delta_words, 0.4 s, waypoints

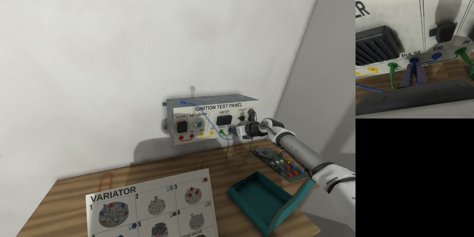R 324 349 601, -23 54 81, 96 -1 27, 12. Base. Camera 633, 0 41 91, 100 0 0

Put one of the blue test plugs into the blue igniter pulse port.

R left 4 away 12 tipaway 1 tipleft 1 close 12 B500500500
